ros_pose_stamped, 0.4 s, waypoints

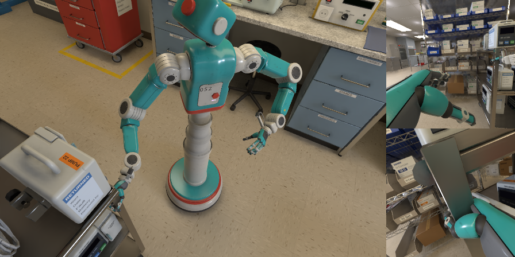R 384 -398 823, 96 9 -25, 10 -100 0, 0, tips 11 35 77, 14 40 81, 3 29 82, -8 35 80, -18 43 72. L 259 104 843, -4 -86 -51, -90 25 -36, 63, tips 10 8 81, 14 -69 82, 3 -70 83, -8 -70 80, -19 -69 68. Camera 703 -270 1563, -61 20 -77, 27 96 4
right_pose: {position: {x: 0.3840, y: -0.3979, z: 0.8231}, orientation: {x: -0.789, y: -0.038, z: -0.612, w: 0.030}}
right_gripper: {position: 0.0000}
right_thumb: {thumb_x: 0.0113, thumb_y: 0.0348, thumb_z: 0.0767}
right_index: {index_x: 0.0136, index_y: 0.0402, index_z: 0.0805}
right_middle: {middle_x: 0.0026, middle_y: 0.0290, middle_z: 0.0821}
right_ring: {ring_x: -0.0080, ring_y: 0.0352, ring_z: 0.0798}
right_little: {little_x: -0.0181, little_y: 0.0428, little_z: 0.0719}
left_pose: {position: {x: 0.2595, y: 0.1044, z: 0.8428}, orientation: {x: 0.452, y: -0.742, z: 0.412, w: 0.276}}
left_gripper: {position: 0.0634}
left_thumb: {thumb_x: 0.0099, thumb_y: 0.0076, thumb_z: 0.0814}
left_index: {index_x: 0.0139, index_y: -0.0694, index_z: 0.0821}
left_middle: {middle_x: 0.0026, middle_y: -0.0697, middle_z: 0.0827}
left_ring: {ring_x: -0.0083, ring_y: -0.0702, ring_z: 0.0802}
left_little: {little_x: -0.0186, little_y: -0.0686, little_z: 0.0676}

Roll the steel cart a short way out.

right_pose: {position: {x: 0.3915, y: -0.3709, z: 0.8211}, orientation: {x: -0.794, y: -0.038, z: -0.606, w: 0.031}}
right_thumb: {thumb_x: 0.0162, thumb_y: 0.0578, thumb_z: 0.0584}
right_index: {index_x: 0.0130, index_y: 0.0329, index_z: 0.0778}
right_middle: {middle_x: 0.0046, middle_y: 0.0170, middle_z: 0.0750}
right_ring: {ring_x: -0.0077, ring_y: 0.0313, ring_z: 0.0780}
right_little: {little_x: -0.0174, little_y: 0.0410, little_z: 0.0716}
left_pose: {position: {x: 0.2594, y: 0.1042, z: 0.8424}, orientation: {x: 0.452, y: -0.741, z: 0.413, w: 0.276}}
